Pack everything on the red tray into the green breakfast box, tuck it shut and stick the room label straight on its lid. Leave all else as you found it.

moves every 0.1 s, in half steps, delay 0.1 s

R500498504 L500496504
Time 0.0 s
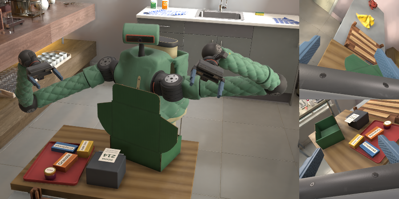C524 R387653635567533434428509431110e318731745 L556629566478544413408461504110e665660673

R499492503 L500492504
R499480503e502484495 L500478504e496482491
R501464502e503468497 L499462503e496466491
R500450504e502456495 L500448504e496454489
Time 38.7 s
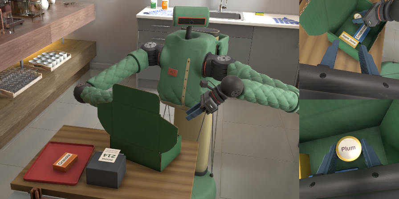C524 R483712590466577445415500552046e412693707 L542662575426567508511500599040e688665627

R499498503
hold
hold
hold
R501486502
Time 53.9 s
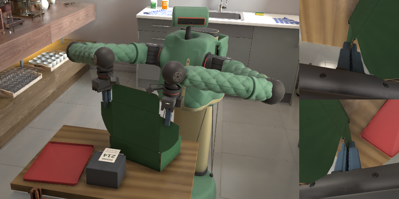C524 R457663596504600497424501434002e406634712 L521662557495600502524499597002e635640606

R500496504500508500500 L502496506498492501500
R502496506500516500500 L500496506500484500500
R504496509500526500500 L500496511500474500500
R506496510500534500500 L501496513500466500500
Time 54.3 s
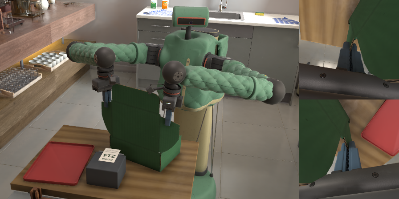C524 R457663596503600496421500438002e406634713 L521663557495600502519499598002e636640606

R508494510500538500500 L501496515500462500500
R510494509500540500500 L499494515500460500500
R510496509500540500500 L499496515500460500500e489496498
R510496509500540500500 L498496516500460500500
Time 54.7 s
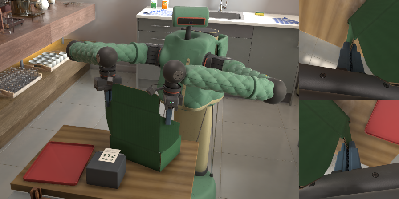C524 R459663597502600495408500460002e405633713 L521662559495600500493499600002e637640607

R511496506500540500500 L498496516500460500500
R510496505499540498500 L496496517500462500500
R512496504499540498500 L495496515500460500500
R512496504500538500500 L495496515500460500500
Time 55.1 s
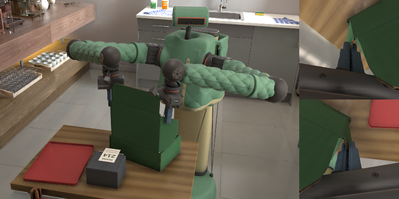C524 R461663598500600495400500492002e406631713 L521663562495600498462500592002e638639607

R512494504500538500500 L492496514500462500500
R511494502500540500500 L492496514500462500500
R511494502500540500500 L492494514500462500500
R513496499499538498500 L492496514500462500500
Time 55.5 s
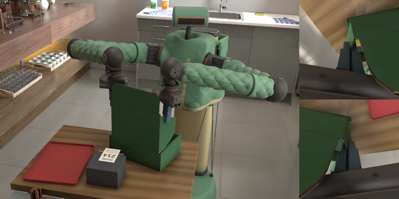C524 R464663598499600495402500521002e407629712 L520662564496600497437500578002e638638607

R513496499499538498500 L490496512500460500500
R513496499500538500500 L490498512500460500500
R513498501498536501500 L491498514499464503500e484496498
R515500505493532503500e509498490 L494500517495468504500
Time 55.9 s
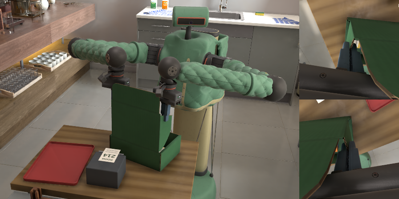C524 R466663597497600495412500547002e409628711 L518663566497600495417500556002e637637607

R517502517485522506500e496494506 L501502525487480509500
R521506526476510511500 L508506533478490515500
R524512536470504518500 L518512540471496520500
R525516537467500519500 L520516542467500521500
